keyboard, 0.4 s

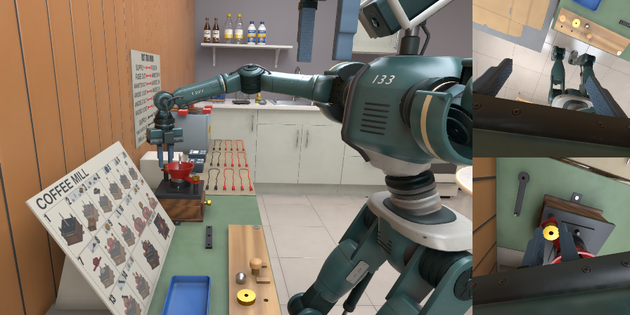R -229 313 1043, 0 100 0, 87 0 50, 21. L 112 -25 451, 0 100 0, -16 0 99, 110. Base. Camera 1224, 1 26 96, 100 -3 0

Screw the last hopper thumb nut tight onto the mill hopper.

R> e46 x21
